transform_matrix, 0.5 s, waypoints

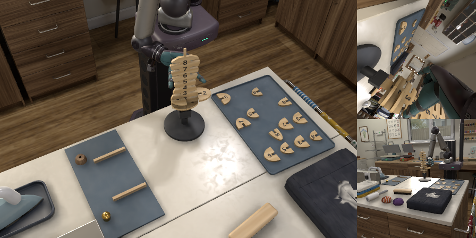R 410 -149 1054, 96 -25 -9, 25 97 -5, 72, tips 15 -13 123, 15 106 124, 6 44 74, -10 41 66, -22 39 60. Base. Camera 1210 -653 1950, -57 33 -75, 49 87 1
matrix: -0.101 0.245 0.964 0.410 -0.022 0.968 -0.249 -0.149 -0.995 -0.047 -0.093 1.054; gripper: 0.072; thumb: 0.015 -0.013 0.123; index: 0.015 0.106 0.124; middle: 0.006 0.044 0.074; ring: -0.010 0.041 0.066; little: -0.022 0.039 0.060
base: 0.000 0.000 0.000

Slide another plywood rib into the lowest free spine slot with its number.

matrix: -0.047 0.304 0.952 0.419 -0.059 0.950 -0.306 -0.145 -0.997 -0.071 -0.026 1.039; ring: -0.010 0.041 0.065; little: -0.021 0.039 0.060
